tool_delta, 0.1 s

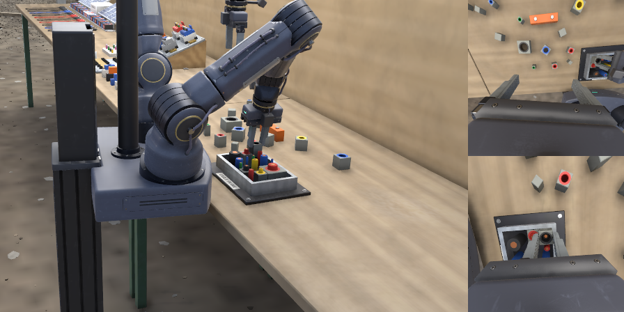R 97 601 1720, -10 97 21, 90 0 43, 28. L 18 371 1958, 0 100 0, 27 0 -96, 110. Base. Camera 1534, 2 35 94, 100 -5 0

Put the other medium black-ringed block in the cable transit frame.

R499500503500500500515 L500500500500500500500 B500500500
